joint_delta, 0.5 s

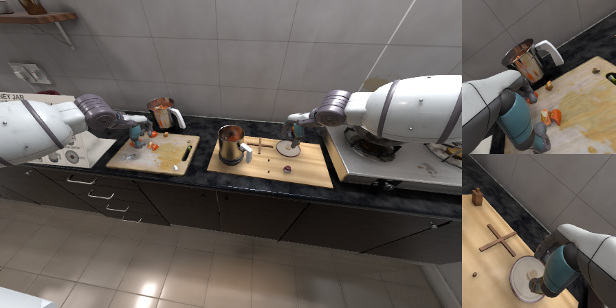R joints 130 47 -120 105 63 -41 53, 784 -164 75, 0 0 -100, 94 35 0, 46, tips 21 25 153, 34 91 154, 9 91 155. L joints 79 82 -63 110 57 -53 44, 682 501 60, 0 0 -100, -99 -10 0, 30, tips 24 -23 134, 24 -93 137, 8 -54 93. Torso joints 442. Base. Head 10 47. Camera 213 14 547, 67 12 -73, 17 -99 0

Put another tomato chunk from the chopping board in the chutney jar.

R502501501501501499499501t500500500i500500500 L505492448487463540528501t500500501i500500500m500500500 T499 B500500500
